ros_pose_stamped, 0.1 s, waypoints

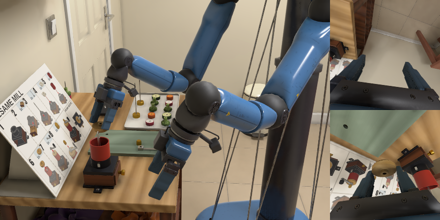R 655 -191 978, 49 8 -87, -17 99 0, 56. L 739 262 1049, 41 -22 -88, 55 83 5, 94. Base. Camera 1151 876 1592, -52 -73 -44, -81 59 -1
right_pose: {position: {x: 0.6550, y: -0.1907, z: 0.9777}, orientation: {x: -0.083, y: 0.962, z: 0.021, w: 0.259}}
right_gripper: {position: 0.0555}
left_pose: {position: {x: 0.7388, y: 0.2615, z: 1.0486}, orientation: {x: 0.284, y: 0.928, z: -0.044, w: 0.237}}
left_gripper: {position: 0.0940}
base: {forward: 0.0000, left: 0.0000, turn_left: 0.000}

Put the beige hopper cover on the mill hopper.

right_pose: {position: {x: 0.6640, y: -0.1773, z: 0.9989}, orientation: {x: -0.085, y: 0.962, z: 0.022, w: 0.259}}
right_gripper: {position: 0.0462}
left_pose: {position: {x: 0.7392, y: 0.2615, z: 1.0483}, orientation: {x: 0.282, y: 0.929, z: -0.039, w: 0.235}}
base: {forward: 0.0001, left: -0.0001, turn_left: 0.001}
